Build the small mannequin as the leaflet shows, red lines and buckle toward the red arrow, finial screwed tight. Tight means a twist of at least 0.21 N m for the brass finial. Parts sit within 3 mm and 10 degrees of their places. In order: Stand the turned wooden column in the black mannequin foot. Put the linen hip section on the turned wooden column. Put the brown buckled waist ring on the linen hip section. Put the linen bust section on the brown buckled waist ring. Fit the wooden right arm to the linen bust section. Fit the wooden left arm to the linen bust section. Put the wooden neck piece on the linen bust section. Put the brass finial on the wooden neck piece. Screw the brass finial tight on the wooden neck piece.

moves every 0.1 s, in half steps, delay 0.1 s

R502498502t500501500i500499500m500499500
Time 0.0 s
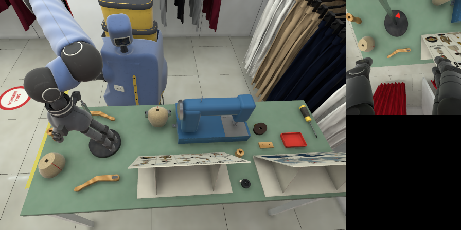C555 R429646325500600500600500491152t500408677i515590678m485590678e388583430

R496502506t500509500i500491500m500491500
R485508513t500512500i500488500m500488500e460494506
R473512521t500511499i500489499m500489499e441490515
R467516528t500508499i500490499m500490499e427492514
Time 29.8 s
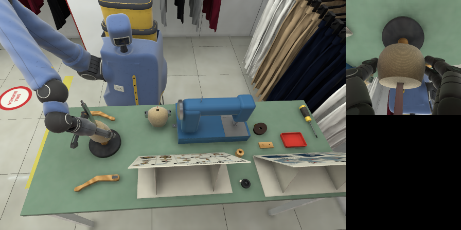C555 R417694362514591540405500532115t500427676i515564678m485563678e340585434

R497482490t500500501i500506500m500507500e504502492
R495468482e508502492
R495462478t500503500e514500491
R495462476e520498493
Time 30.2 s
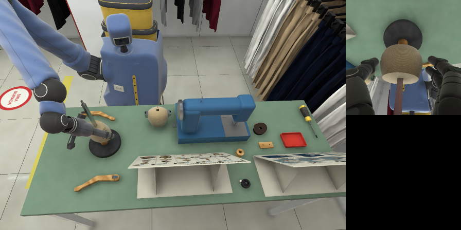C555 R416689359514591540405501532125t500425677i515572678m485572678e340585433

R495466480e522498493
R497472486e520498493
R500484492e516498493
hold
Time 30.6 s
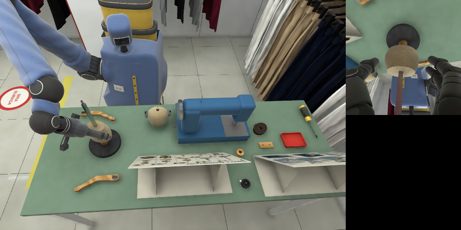C555 R415683355514591540405501532124t500426676i515572678m485572678e343585432

R502498502
hold
hold
R502494502
R502488502e504492496
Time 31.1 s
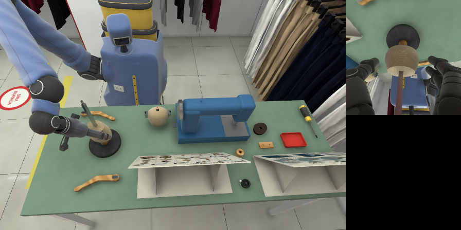C555 R414683355514591540405500532124t500426676i515572678m485572678e344585432

R502482502e502484494
R502476502e502478494
R502472502e502474496
R502464502e502468496
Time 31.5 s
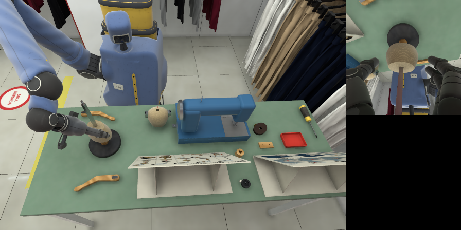C555 R414678355514591540405500532124t500426676i515572678m485572678e344581432

R502458502e502462496
R502452502e504458498
R502448502e506458502
R502450502e506458502
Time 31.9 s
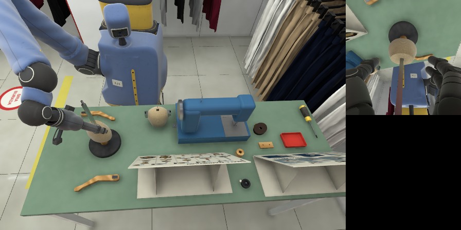C555 R414669355514591540405500532124t500426676i515572678m485572678e345573432

R502458502e502460496
R502460502e502462494
R502458502e502462496
R502458504e502462498
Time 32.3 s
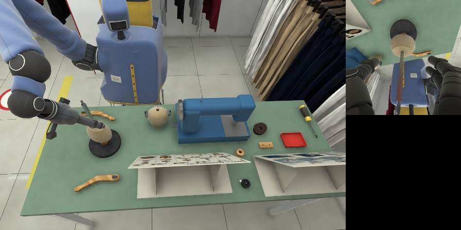C555 R414659355514591540405500532124t500426676i515572678m485572678e345564433

R502460502e502462496
R502460502e502462496
R504460502e502462496
R504462502e500464496
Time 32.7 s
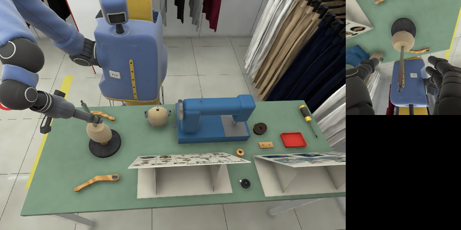C555 R414651355514591540405500532124t500426676i515572678m485572678e345555433

R502460502e500462494
R502458502e502460496
R502456502e502460496
R502454504e502460498
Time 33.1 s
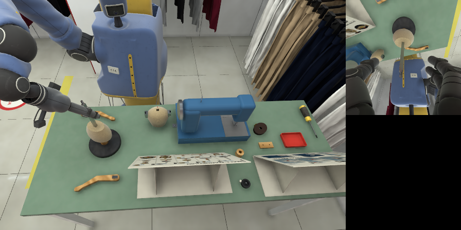C555 R414642355514591540405500532124t500426676i515572678m485572678e345546433

R502458504e502462498
R502458502e502462496
R502460502e502462494
R502460502e502460496
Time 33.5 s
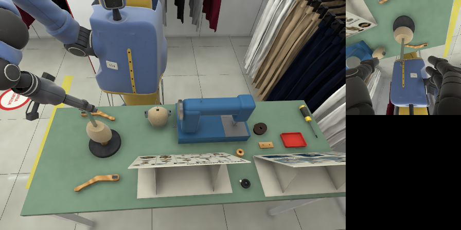C555 R414634355514591540405500532124t500426676i515572678m485572678e345537433

R502460502e502462496
R502458502e502462496
R504460502e502462496
R504460504e502462494
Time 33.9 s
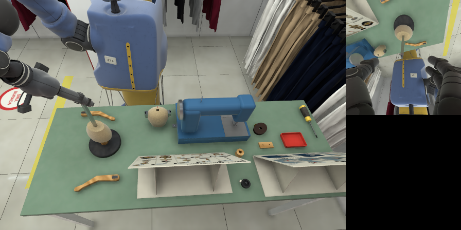C555 R414624355514591540405500532124t500426676i515572678m485572678e345528433

R502456504e502460496
R502458502e502460496
R502456502e502460496
R502458502e502462496
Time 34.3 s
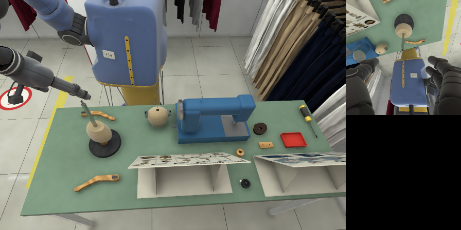C555 R414615355514591540405500532124t500426676i515572678m485572678e345519433

R502460502e502462496
R504460504e502462496
R504458504e502462496
R502458502e502462496
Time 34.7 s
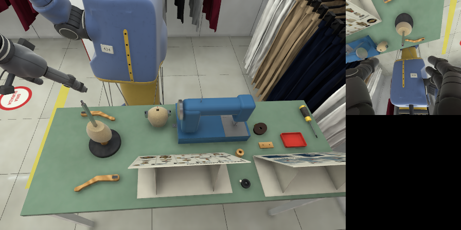C555 R414607355514591540405500532124t500426676i515572678m485572678e345511433

R502456502e504460496
R502456502e504460496
R504460502e502462496
R504460502e502462496
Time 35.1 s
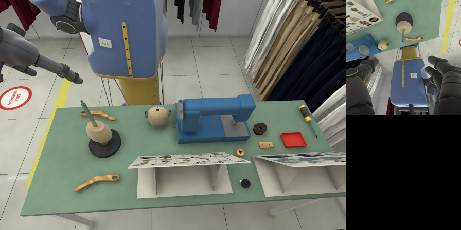C555 R414598355514591540405500532124t500426676i515572678m485572678e345502433

R502460504e502462496
R502458504e502462496
R502458502e502460496
R504464502e500462492
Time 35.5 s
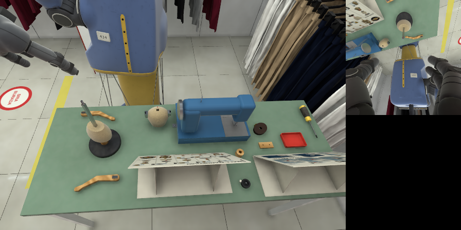C555 R414589355514591540405500532124t500426676i515572678m485572678e345493433

R504472504e497468488
R502478504e498476492
R502484502e502486496
Re504494498
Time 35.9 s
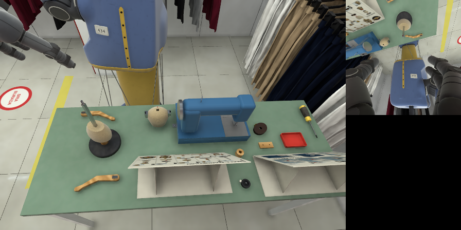C555 R414584355514591540405500532124t500426676i515572678m485572678e344486432

hold
hold
hold
B499503500
B496508500
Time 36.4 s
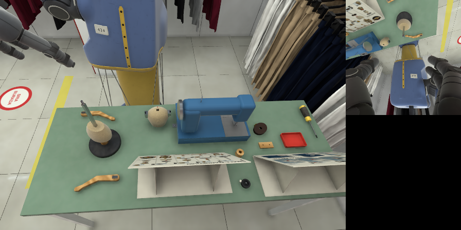C555 R414583355514591540405500532124t500426676i515572678m485572678e344485432

R506496504 B493514499
B491520499
B489525499
B486531498
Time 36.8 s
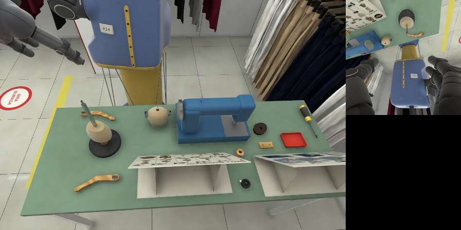C555 R422583358514591540405501532124t500426676i515572678m485572678e350485434

B483535498
B481540498
B479545498
B478549498
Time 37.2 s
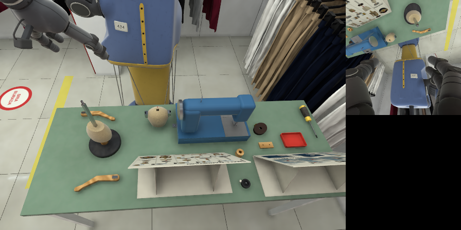C555 R438583364514591540405501533124t500426676i515572678m485572678e366485441

B476553498
B474557497
B473558497
B471561497
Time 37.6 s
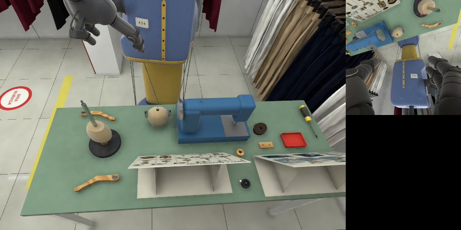C555 R459583371514591540406500533124t500426676i515572678m485572678e389485450

B471563497
B471564497
B470564497
B470564497
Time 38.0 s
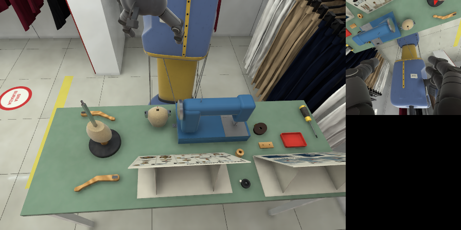C555 R490583383515591540406500534124t500426676i515572678m485572678e418485461

B470565497
B471564497
B472562497
B472561497
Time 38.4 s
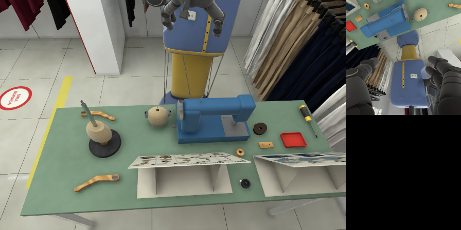C555 R518583393515591540406500535124t500426676i515572678m485572678e447485472

B473558498
B474555498
B476551497
B478548497
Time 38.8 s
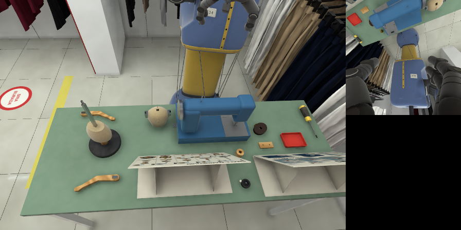C555 R541583401515591539407500536124t500426676i515572678m485572678e474485481

B480544498
B482539499
B483535498
B486530498
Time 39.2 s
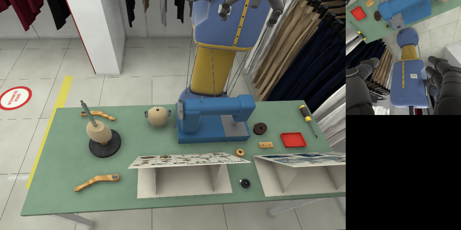C555 R563583408516591539407500536124t500426676i515572678m485572678e494485488

R502496504 B489524499
B492518499
B494512500
B497507500
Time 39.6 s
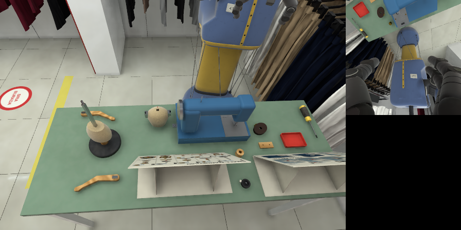C555 R572583412516591539407500537124t500426676i515572678m485572678e506485493

hold
hold
hold
hold
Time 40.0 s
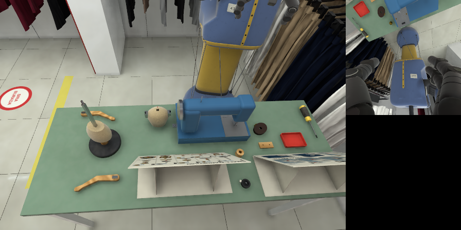C555 R573583412516591539407500537124t500426676i515572678m485572678e508485493

hold
R514514507500508500500t500508500i500492500m500492500
R525532511500516500500t500512500i500487500m500488500e433542453
R529548515500526500500i500487500m500488500e398570427
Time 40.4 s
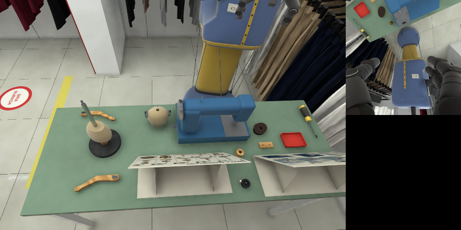C555 R576585413518591539409500541116t500430676i515568678m485568678e505486492

R535556518500534500500t500507500i500487500m500488500e384588422
R543564522500546500500t500505500i500487500m500488500
R552570527500556500500t500505500i500494500m500490500
R553572527500560500500t500507500i500495500m500495500
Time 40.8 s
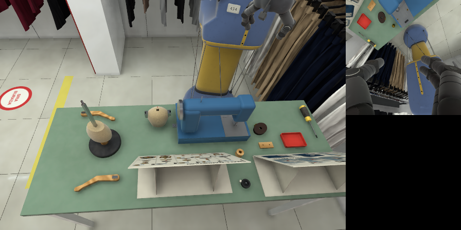C555 R582597415525591534421499562093t500439676i515554678m485555678e481504477

R553572527502564498500t500509500i500497500m500497500e420590458
R551572525502570498500t500499500m500498500
R549574521500572498500t500508500i500490499m500490499
R547574518500572498500t500502500i500499500m500499500e469554474
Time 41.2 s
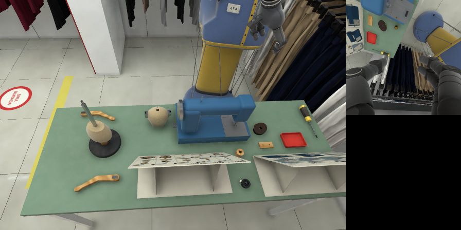C555 R595616421539591516466498594081t500445676i515549678m485549678e465523467

R545572514500574496500t500512500i500494500m500494500e487536477
R543572510500574496500t500501500i500504500m500504500e507522474
R540574506500574498500i500503500e528512464
R538574500500574498500m500504500e550502457
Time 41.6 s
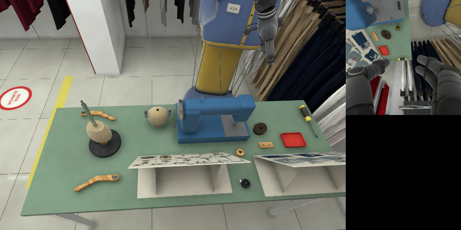C555 R604632422542590493522497597070t500452676i515545678m485545678e464530460

R536572496500574498500e572492452
R532572492500574498500e593486449
R531574488498574498500e613484446
R529572482498572498500e629486445
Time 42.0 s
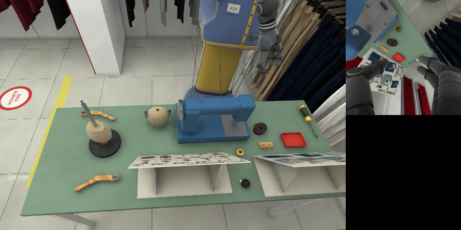C555 R610649419533590472571496570075t500450676i515548678m485548678e480528449

R525572477500572500500e641490447
R521570473500572500500e648496452
R518572467498574500500e654506456
R518572459496574500500e652520458
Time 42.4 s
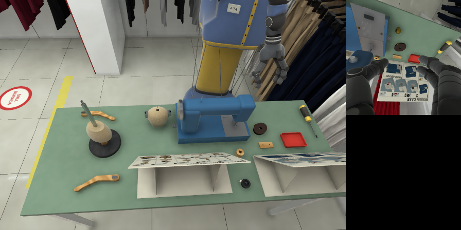C555 R615665413515590459597494522075t500450676i515548678m485548678e510526437

R514574453498574500500e644534460
R511574449498574500500
R511578445496574500500
R511582441496572500500
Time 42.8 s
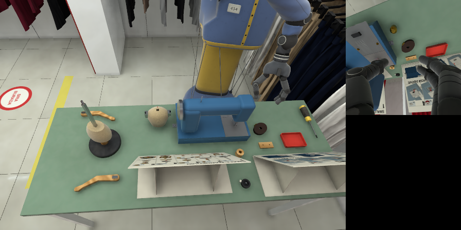C555 R617679403494590457596493473075t500450676i515548678m485548678e540534428

R511582441498568500500e594580465
R511576449498558502500
R508568460496546502500
R504562470496536500500
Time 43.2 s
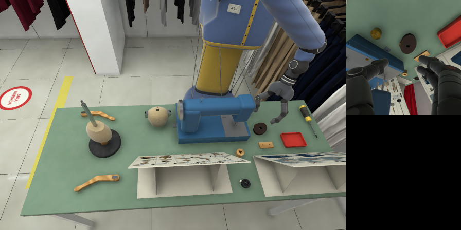C555 R619699390472590466567493426075t500450676i515548678m485548678e559551419

R503554480498526500500
R501544490498516500500
R502532496498508500500e516528493
R500520500
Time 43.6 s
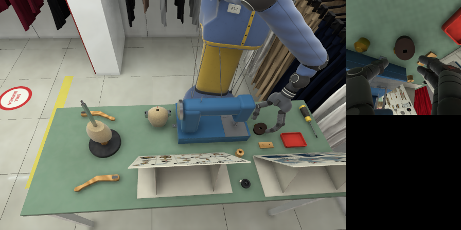C555 R619710386466589470554493416075t500450676i515548678m485548678e566564415

R500506502
hold
hold
hold
R502502500
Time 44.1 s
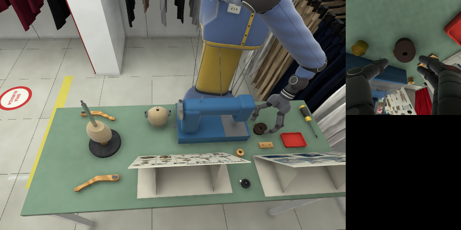C555 R619713386466589470553492416075t500450676i515548678m485548678e567565415

R504506500498500500500
R504508500
R504508500
R504508502500500498500
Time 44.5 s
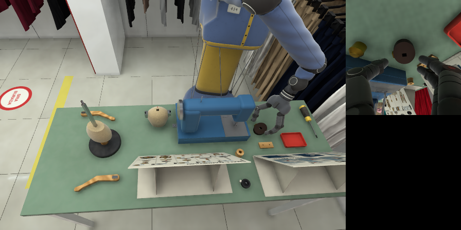C555 R619714385465589470553492416075t500450676i515548678m485548678e568566415

R502508502
R500508500
R502508500498500500500
R502506502
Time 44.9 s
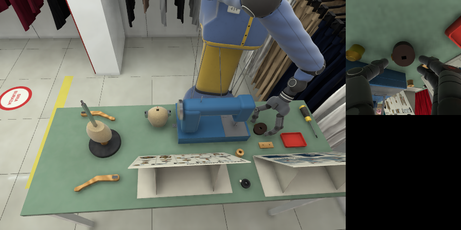C555 R620716385466589470553491415075t500450676i515548678m485548678e568568414

R500506502
R500506502
R500506502
R500504502
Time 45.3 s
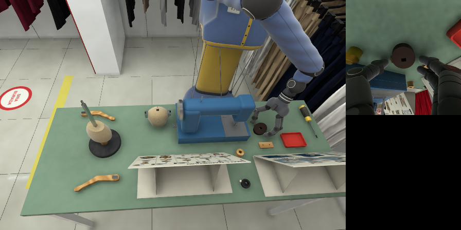C555 R620718385466589469553491416075t500450676i515548678m485548678e569570414

R500498502
hold
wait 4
Rt500506500i500494500m500494500
Rt500512500i500488500m500488500
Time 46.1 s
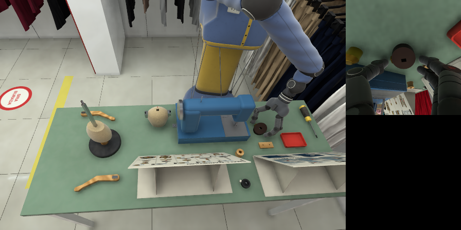C555 R620718385466589469553491416075t500450676i515548678m485548678e569570414

R502498502t500512500m500488500
Rt500504500i500497500m500497500
Rt500512497i500490498m500492498
Rt500522494i500482496m500485496
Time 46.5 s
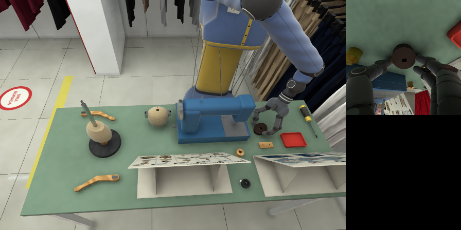C555 R620718385466589469553491416057t500459677i515540678m485537678e569570414

Rt500526492i500478495m500482495
Rt500525493i500475495m500486497
Rt500520495i500476496m500493500
R500498502t500515497i500477496m500501501
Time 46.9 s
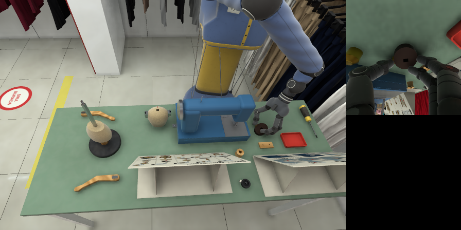C555 R620718385466589469553491416044t500465675i515543678m485521673e569570414

Rt500509498i500480496m500505502
R500492502t500504500i500484498m500510503
R500474502t500502500i500487498m500510503
R500452502t500501500i500488499m500508502
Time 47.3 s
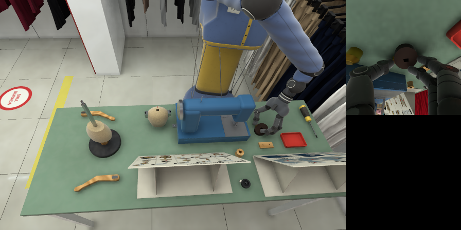C555 R620718385466589469553491416046t500465676i515543679m485524676e569570414

R500432502i500490499m500505501
R500418502t500504499i500488498e483446517
R500404502t500508499i500488498m500499500e481434523
R500396502t500510498i500487497m500497499e479434525
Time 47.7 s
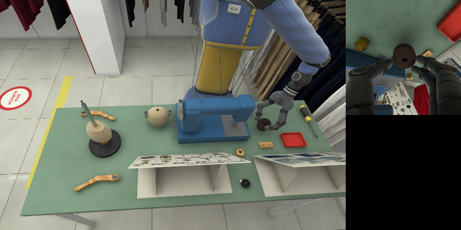C555 R620704385466589469553490416053t500461677i515541679m485532678e565560416

R500392500t500511498i500486498e477434527
R500392502t500510498i500487497e477434529
R500398502t500509498i500488498e479440529
R502402502t500508498i500489498m500501500e488438535
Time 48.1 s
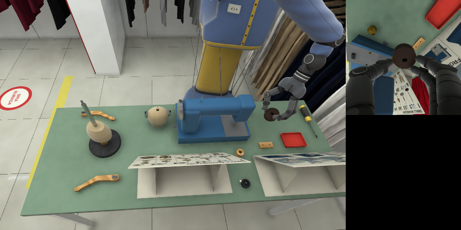C555 R620681385467589469553490416051t500462677i515541679m485529677e560544423

R502408502t500507498e505420554
R502416502t500507499e522406571
R502424502i500487498e517422563
R502432502t500509498m500499500e502450540
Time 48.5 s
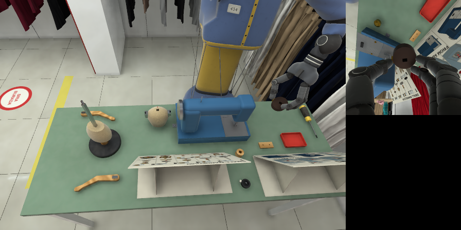C555 R620661385466589469553490416051t500462676i515541679m485530677e560526435

R500440500t500509498e491470524
R498448500e491476520
R498456500
R502464502
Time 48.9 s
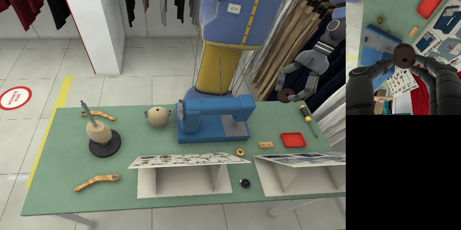C555 R620648385466589469553491416051t500462677i515541679m485529677e560516443

hold
R502494504t500507499i500489498m500501500
hold
Ri500488498
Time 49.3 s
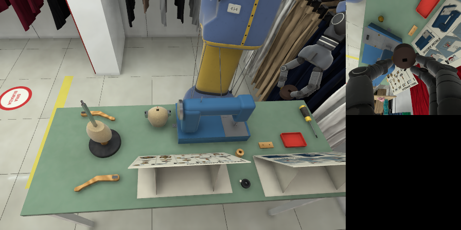C555 R620643385466589469553491416051t500462677i515541679m485529677e559514445

R502498502
hold
B503501495
B511504483
B521506468
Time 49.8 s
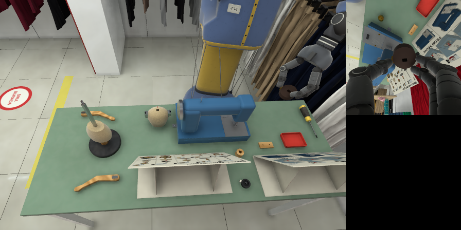C555 R618643385466589469552491415051t500461677i515541679m485530677e559514445

B530508454
B538511442
B543512435
B545512432
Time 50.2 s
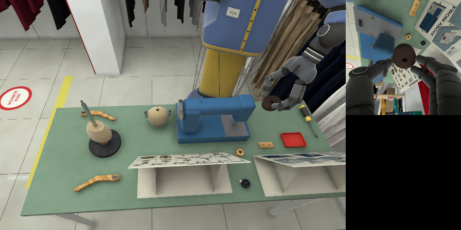C555 R598644371462589474541491409051t500461677i515541679m485530677e546515438

B545512432
B543511435
B537510443
B531509452
